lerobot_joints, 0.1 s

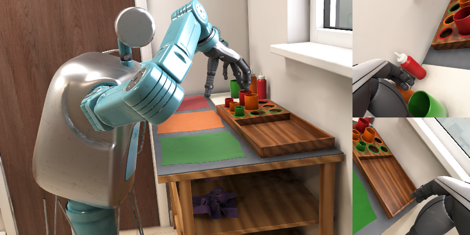R joints 137 58 -70 125 100 -86 42, 480 -180 218, 0 0 -100, 87 50 0, 96, tips 15 -12 123, 21 106 124, 4 106 125. L joints 92 76 -39 66 94 -85 -35, 579 568 106, 0 0 -100, -92 40 0, 72, tips 15 -3 124, 21 -90 126, 4 -91 126. Torso joints 71. Base. Camera 405 -1194 442, -6 96 -28, 100 4 -9
{"right_j1.pos": 136.6, "right_j2.pos": 58.4, "right_j3.pos": -70.0, "right_j4.pos": 125.3, "right_j5.pos": 100.0, "right_j6.pos": -86.5, "right_j7.pos": 42.3, "right_grip.pos": 100, "right_thumb_x.pos": 15.0, "right_thumb_y.pos": -12.0, "right_thumb_z.pos": 123.1, "right_index_x.pos": 21.2, "right_index_y.pos": 105.6, "right_index_z.pos": 124.3, "right_middle_x.pos": 4.0, "right_middle_y.pos": 106.3, "right_middle_z.pos": 125.3, "left_j1.pos": 91.7, "left_j2.pos": 75.6, "left_j3.pos": -39.5, "left_j4.pos": 66.2, "left_j5.pos": 94.3, "left_j6.pos": -85.4, "left_j7.pos": -35.2, "left_grip.pos": 75, "left_thumb_x.pos": 15.0, "left_thumb_y.pos": -3.0, "left_thumb_z.pos": 124.4, "left_index_x.pos": 21.3, "left_index_y.pos": -90.0, "left_index_z.pos": 125.7, "left_middle_x.pos": 4.5, "left_middle_y.pos": -90.5, "left_middle_z.pos": 125.6, "t1.pos": 70.6, "forward.pos": 0.0, "left.pos": 0.0, "turn_left.pos": 0.0}

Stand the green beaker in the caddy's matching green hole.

{"right_j1.pos": 136.6, "right_j2.pos": 58.4, "right_j3.pos": -70.0, "right_j4.pos": 125.4, "right_j5.pos": 100.0, "right_j6.pos": -86.5, "right_j7.pos": 42.3, "right_grip.pos": 100, "right_thumb_x.pos": 15.0, "right_thumb_y.pos": -12.0, "right_thumb_z.pos": 123.1, "right_index_x.pos": 21.2, "right_index_y.pos": 105.6, "right_index_z.pos": 124.3, "right_middle_x.pos": 4.0, "right_middle_y.pos": 106.3, "right_middle_z.pos": 125.3, "left_j1.pos": 92.4, "left_j2.pos": 73.7, "left_j3.pos": -39.1, "left_j4.pos": 62.3, "left_j5.pos": 95.5, "left_j6.pos": -88.1, "left_j7.pos": -42.6, "left_grip.pos": 75, "left_thumb_x.pos": 15.1, "left_thumb_y.pos": -3.0, "left_thumb_z.pos": 124.4, "left_index_x.pos": 21.3, "left_index_y.pos": -90.2, "left_index_z.pos": 125.7, "left_middle_x.pos": 4.5, "left_middle_y.pos": -90.7, "left_middle_z.pos": 125.7, "t1.pos": 70.6, "forward.pos": 0.0, "left.pos": 0.1, "turn_left.pos": 0.0}
